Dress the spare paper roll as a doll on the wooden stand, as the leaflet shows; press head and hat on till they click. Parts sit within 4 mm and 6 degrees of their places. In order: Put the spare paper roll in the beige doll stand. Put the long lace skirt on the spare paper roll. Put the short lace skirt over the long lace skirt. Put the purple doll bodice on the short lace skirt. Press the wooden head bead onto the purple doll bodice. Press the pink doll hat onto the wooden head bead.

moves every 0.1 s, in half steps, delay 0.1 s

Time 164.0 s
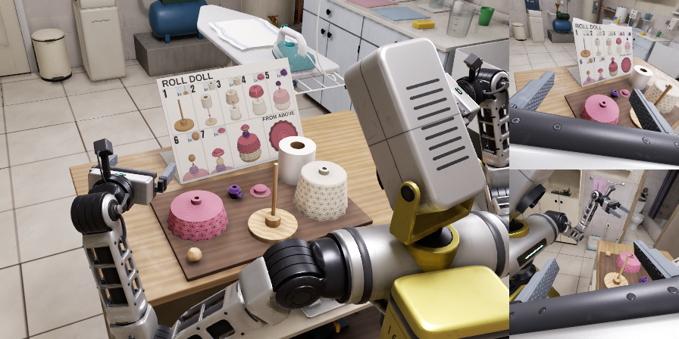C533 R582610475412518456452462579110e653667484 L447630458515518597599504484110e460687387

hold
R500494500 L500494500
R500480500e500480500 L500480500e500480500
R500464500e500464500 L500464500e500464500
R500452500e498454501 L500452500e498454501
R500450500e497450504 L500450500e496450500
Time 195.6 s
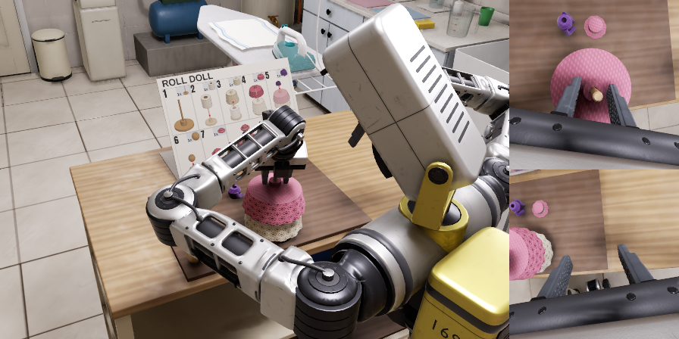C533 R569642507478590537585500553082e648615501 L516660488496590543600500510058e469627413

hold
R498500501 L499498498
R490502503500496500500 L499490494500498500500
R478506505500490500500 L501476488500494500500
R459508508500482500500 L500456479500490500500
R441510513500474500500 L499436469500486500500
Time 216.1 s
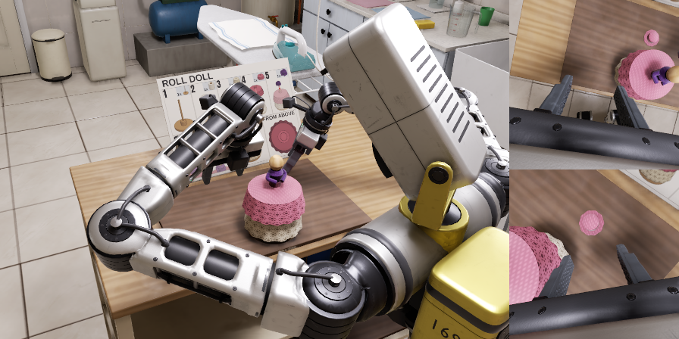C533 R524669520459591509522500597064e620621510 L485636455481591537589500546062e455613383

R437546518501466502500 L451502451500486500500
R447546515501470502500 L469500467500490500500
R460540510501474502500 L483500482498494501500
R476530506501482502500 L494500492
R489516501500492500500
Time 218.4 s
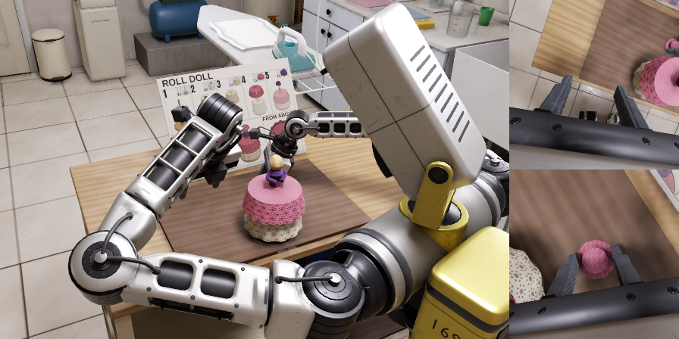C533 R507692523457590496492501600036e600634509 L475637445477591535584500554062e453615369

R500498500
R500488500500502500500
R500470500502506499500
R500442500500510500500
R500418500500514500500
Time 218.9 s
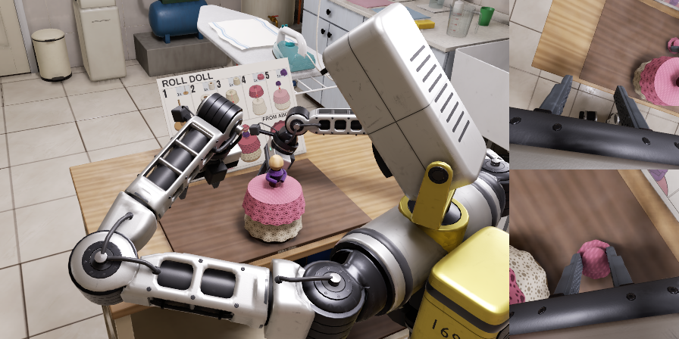C533 R507687523457590498495500600036e600633510 L475637445477591535584500554062e453615369

R502400495500520500500e507444501
R503392489500522500500
R504392482500522500500
R505394475500520500500
R508398464499520498500
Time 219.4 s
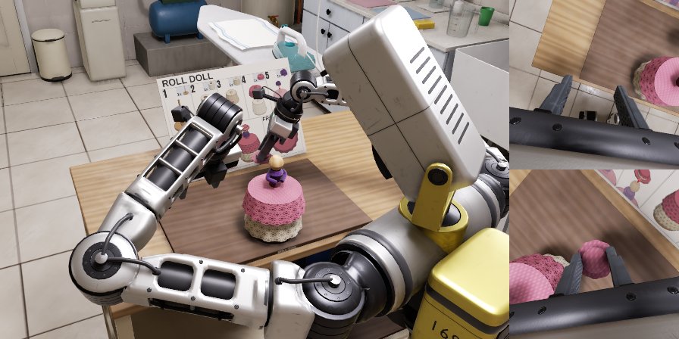C533 R507660520457590506513500599036e602619510 L475637445477591535584500554062e453615369

R510402451499520498500
R513416434500522500500
R516432419500522500500
R518448409500520500500
R518462407499520498500
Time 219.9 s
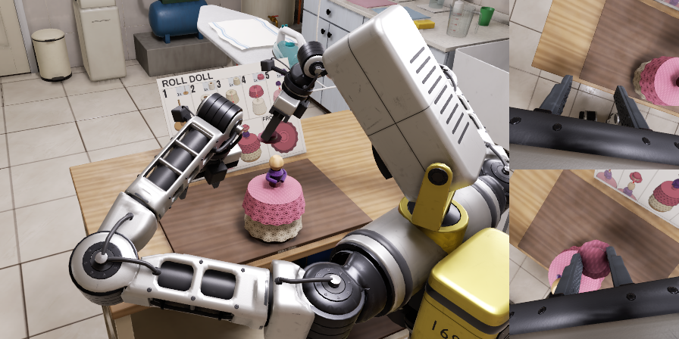C533 R511637504459590514532500595036e603606507 L475637445477591535584500554062e453615369

R516482419499518498500e491464487
R514502436498514501500
R509518461498510501500
R503524485500506500500
R500518496
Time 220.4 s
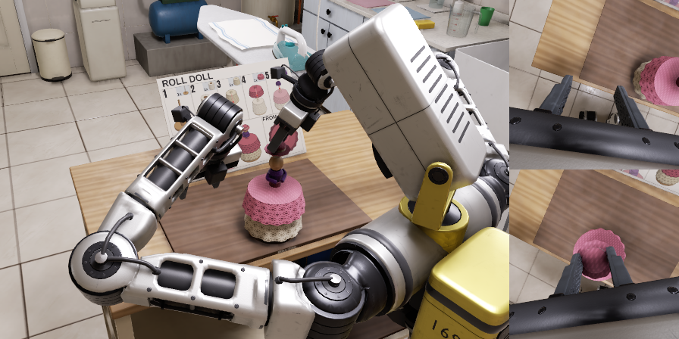C533 R514637487461590520545500589036e601599505 L475637445477591535584500554062e453615369

hold
hold
hold
R500504500
R500508500
R500510500
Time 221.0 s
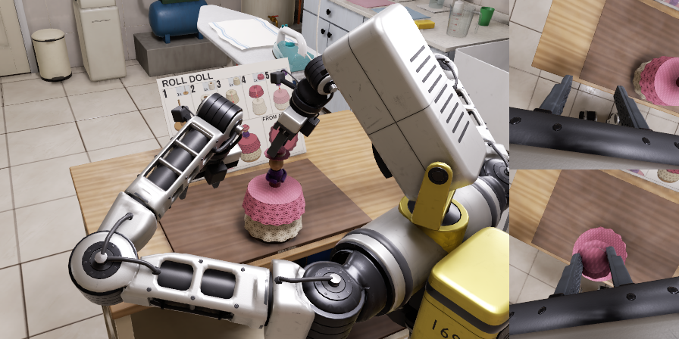C533 R514638486461590520545500589036e601600505 L475637445477591535584500554062e453615369

R500512500
R500516500
R500518500
R500516500
R500516500499502498500
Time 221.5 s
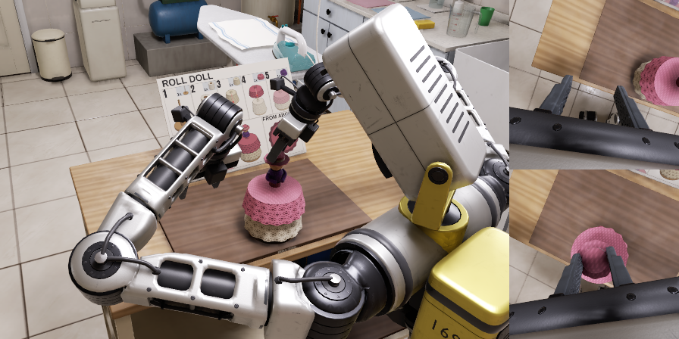C533 R514642486461590520545500589036e601601506 L475637445477591535584500554062e453615369

hold
hold
R501510502
R501504502
R500498500
R502494499
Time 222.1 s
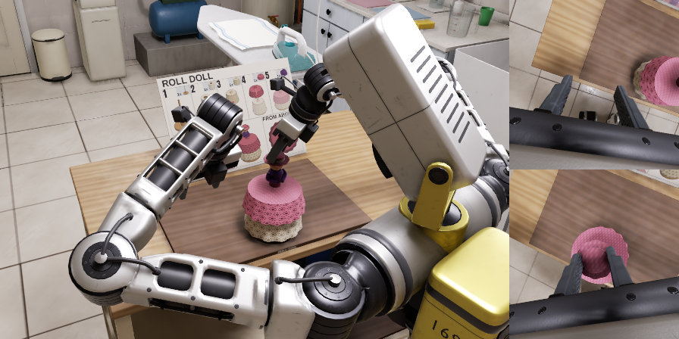C533 R514642486461590520546500589036e600601506 L475637445477591535584500554062e453615369

hold
R500494500
hold
R500496500
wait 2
R500500500
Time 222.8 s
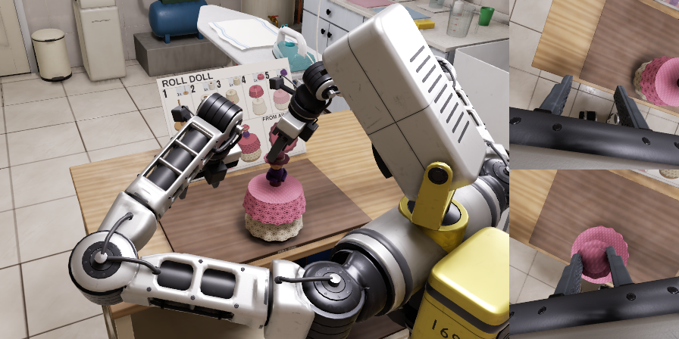C533 R514641487462590520546500589036e600601505 L475637445477591535584500554062e453615369

R498504501
hold
hold
R500502500500500500540
R500502500500500500540
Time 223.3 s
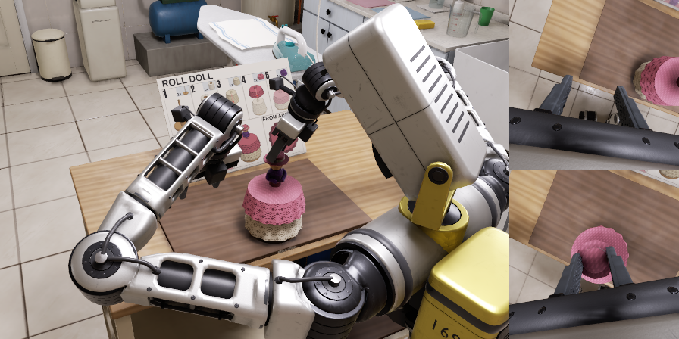C533 R514642487462590520546500589050e600601505 L475637445477591535584500554062e453615369

R500502500500500500530
hold
hold
hold
R502498499
R504490498
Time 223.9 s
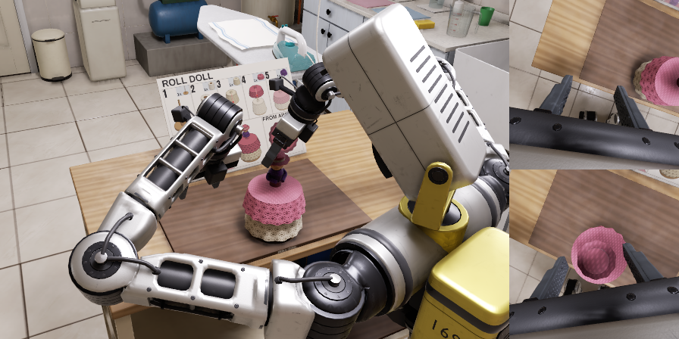C533 R514642487462590520546500589080e600601506 L475637445477591535584500554062e453615369

R509478495
R519460492
R529446491
R545446494
R560452502
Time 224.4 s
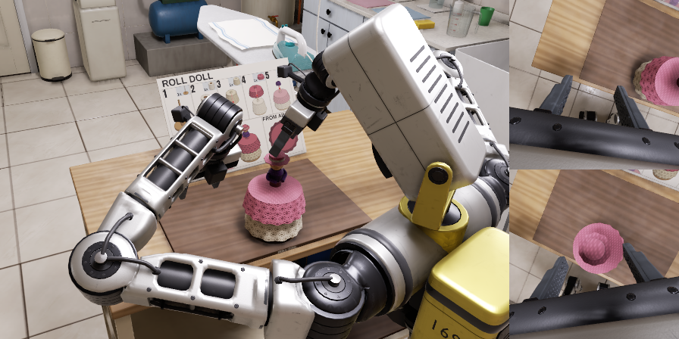C533 R521631485462590520546500589080e605597505 L475637445477591535584500554062e453615369

R576466512
R586480518e585506502
R583488519e583510499
R571490519
R550492514
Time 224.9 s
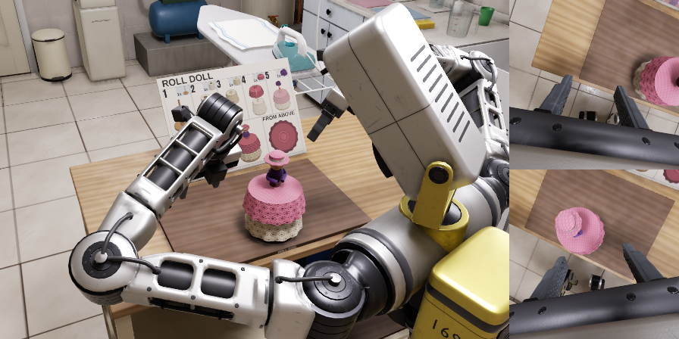C533 R540625488462590520546500589080e622598505 L475637445477591535584500554062e453615369

R532496508
hold
R503500501
hold
hold
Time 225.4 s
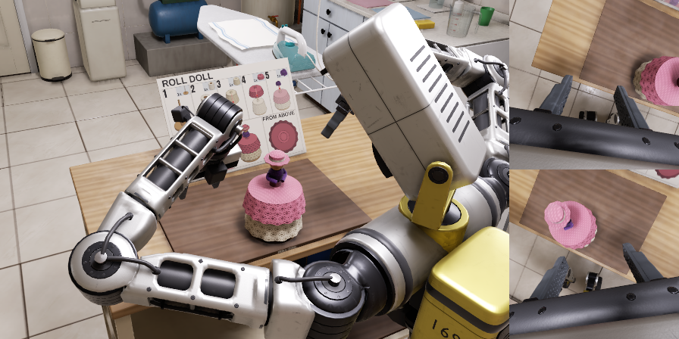C533 R546624490462590520546500589080e629600504 L475637445477591535584500554062e453615369

hold
hold
hold
hold
hold
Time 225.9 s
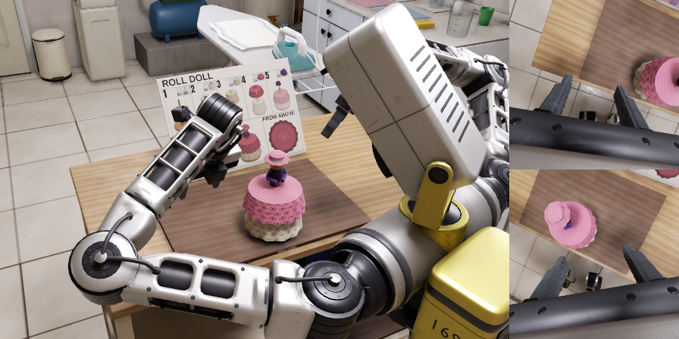C533 R545624490462590520546500589080e629600504 L475637445477591535584500554062e453615369

done
